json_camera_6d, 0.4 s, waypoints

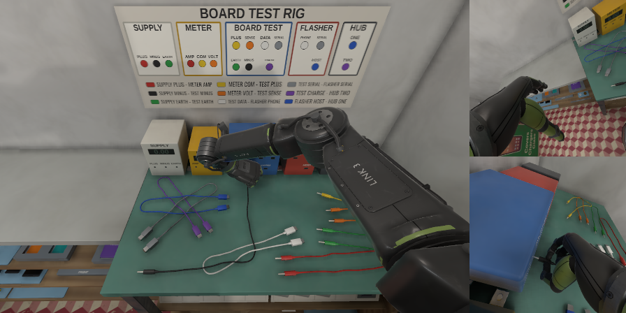R 45 73 756, 3 46 89, 99 8 -7, 0, tips 18 35 106, 20 55 107, 7 45 62, -10 43 56, -22 42 51. L -409 171 297, 0 74 67, 32 63 -70, 96, tips 15 12 123, 21 -106 124, 4 -106 125, -13 -107 122, -28 -104 102. Base. Head -19 42. Camera 585, 0 -74 -67
{"right": {"position": [0.045, 0.073, 0.756], "rotation": [0.105, -0.882, 0.459, 0.994, 0.081, -0.072], "gripper": 0.000, "thumb": [0.018, 0.035, 0.106], "index": [0.020, 0.055, 0.107], "middle": [0.007, 0.045, 0.062], "ring": [-0.010, 0.043, 0.056], "little": [-0.022, 0.042, 0.051]}, "left": {"position": [-0.409, 0.171, 0.297], "rotation": [0.947, -0.218, 0.237, 0.322, 0.635, -0.703], "gripper": 0.096, "thumb": [0.015, 0.012, 0.123], "index": [0.021, -0.106, 0.124], "middle": [0.004, -0.106, 0.125], "ring": [-0.013, -0.107, 0.122], "little": [-0.028, -0.104, 0.102]}, "base": [0.000, 0.000, 0.000], "head": [-0.328, 0.736]}

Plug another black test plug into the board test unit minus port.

{"right": {"position": [0.047, 0.068, 0.761], "rotation": [0.097, -0.883, 0.459, 0.995, 0.074, -0.067], "gripper": 0.000, "thumb": [0.022, 0.055, 0.094], "index": [0.023, 0.038, 0.096], "middle": [0.007, 0.044, 0.063], "ring": [-0.010, 0.044, 0.055], "little": [-0.022, 0.042, 0.051]}, "left": {"position": [-0.409, 0.172, 0.297], "rotation": [0.947, -0.217, 0.238, 0.322, 0.635, -0.703], "gripper": 0.096, "thumb": [0.015, 0.012, 0.123], "index": [0.021, -0.106, 0.124], "middle": [0.004, -0.106, 0.125], "ring": [-0.013, -0.107, 0.122], "little": [-0.028, -0.104, 0.102]}, "base": [0.000, 0.000, 0.000], "head": [-0.328, 0.736]}
